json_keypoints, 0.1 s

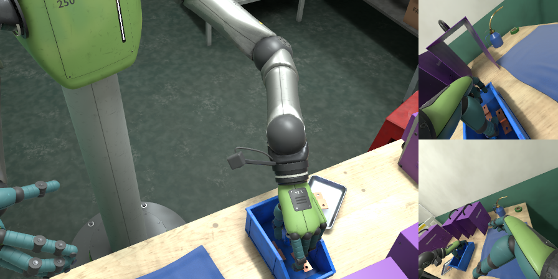R 549 -275 291, 21 89 -41, 97 -25 -4, 96, tips 15 -12 123, 21 106 124, 4 106 125, -13 107 122, -28 104 102. L 696 57 55, 10 -14 -98, -92 35 -15, 40, tips 15 -9 117, 15 -84 118, 6 -44 74, -9 -40 66, -21 -39 59. Camera 945 -321 794, -55 43 -71, 61 79 0
{"right": {"points": [523.0, -381.3, 340.1, 492.5, -260.6, 292.7, 604.8, -289.5, 288.6], "thumb": [14.9, -12.0, 123.1], "index": [21.1, 105.6, 124.2], "middle": [3.9, 106.3, 125.3], "ring": [-12.6, 106.7, 121.6], "little": [-28.2, 104.3, 102.2]}, "left": {"points": [683.5, 73.4, 173.0, 668.1, 67.3, 50.4, 724.0, 46.1, 59.3], "thumb": [15.3, -8.6, 117.4], "index": [15.5, -84.3, 118.4], "middle": [6.1, -43.8, 73.8], "ring": [-9.5, -40.5, 65.6], "little": [-21.5, -38.6, 59.2]}}

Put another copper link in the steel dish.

{"right": {"points": [523.0, -381.3, 340.1, 492.4, -260.6, 292.6, 604.7, -289.6, 288.5]}, "left": {"points": [679.6, 78.6, 174.2, 664.9, 71.8, 52.3, 715.2, 53.2, 59.2], "thumb": [15.4, -13.6, 108.4], "index": [15.5, -80.3, 110.4], "middle": [6.1, -43.9, 73.5], "ring": [-9.5, -40.6, 65.7], "little": [-21.3, -38.6, 59.2]}}
